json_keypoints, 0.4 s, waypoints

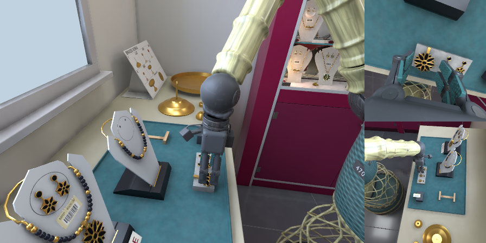R 590 14 62, 0 -1 -100, 0 -100 1, 60. Base. Camera 624 441 457, 9 -86 -50, -99 -13 4
{"arm": {"points": [589.7, 15.1, 182.0, 590.2, 54.6, 61.8, 590.0, -25.6, 62.2]}, "base": [0.0, 0.0, 0.000]}

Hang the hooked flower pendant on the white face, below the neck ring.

{"arm": {"points": [590.7, 15.8, 161.5, 590.0, 56.5, 41.7, 589.9, -23.8, 41.3]}}
